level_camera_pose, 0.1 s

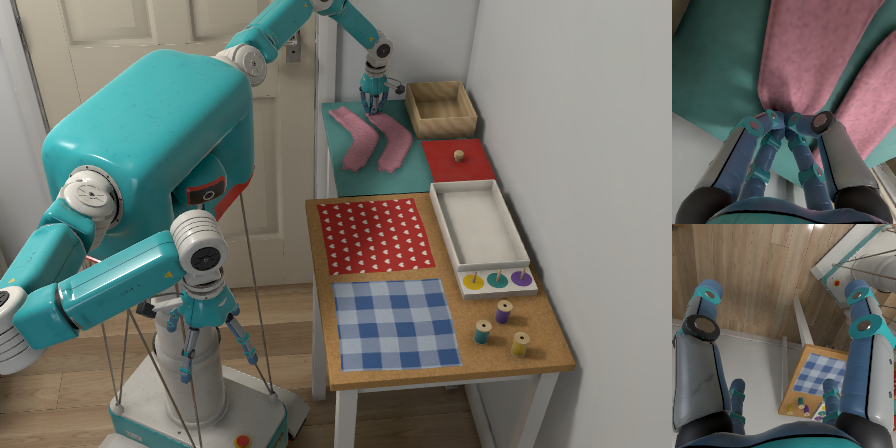R -170 952 774, 0 100 0, 41 0 91, 126, tips 0 -73 123, 72 0 123, 0 72 123, -72 0 123. L 139 1265 1896, 0 100 1, 13 1 -99, 0, tips 0 7 122, 5 0 123, 0 -4 125, -6 0 125. Base. Camera 1282, 2 67 74, 100 -3 0
R458738444500600500541500591126t500500500i500500500m500500500r500500500 L535816724500600501513501401000t500500500i500500500m500500500r500500500 B500500500

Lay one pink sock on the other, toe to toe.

L533810724500600501513501401000t500475480i463500465m500537462r540500462
